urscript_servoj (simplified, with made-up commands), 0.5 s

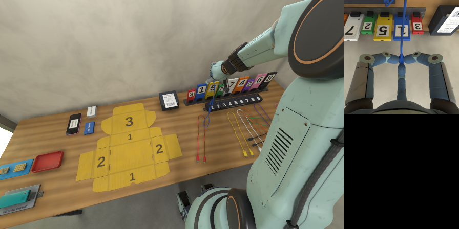R joints 21 14 110 46 20 -119, 549 -155 1045, 59 0 -81, 41 86 29, 12, tips 0 -14 132, 12 7 133, -12 7 131. Torso joints 270. Base. Camera 43 192 1509, 56 -14 -82, -24 -97 0
servoj([0.3631, 0.2408, 1.9209, 0.8071, 0.3457, -2.0851])
rq_move(233)
set_thumb([0.000, -0.014, 0.132])
set_index([0.012, 0.007, 0.133])
set_middle([-0.012, 0.007, 0.131])
set_torso([0.270])
set_base([0.000, 0.000, 0.0000])

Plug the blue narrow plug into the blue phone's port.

servoj([0.3474, 0.3076, 1.8671, 0.8152, 0.3279, -2.0845])
rq_move(238)
set_thumb([0.000, -0.013, 0.131])
set_index([0.011, 0.005, 0.132])
